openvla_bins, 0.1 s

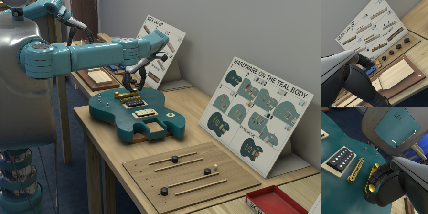R -105 -77 1779, -1 91 41, -96 11 -27, 22, tips 15 28 124, 24 65 125, 7 65 125. L -373 -288 1986, -1 91 41, -85 21 -49, 96, tips 15 12 123, 21 -106 124, 4 -106 125. Base. Camera 1612, 1 -91 -41

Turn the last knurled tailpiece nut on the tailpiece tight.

128 128 128 128 128 128 44 128 130 128 128 126 128 128 126 128 128 128 128 128 128 128 255 128 128 128 128 128 128 128 128 128 128 128 128
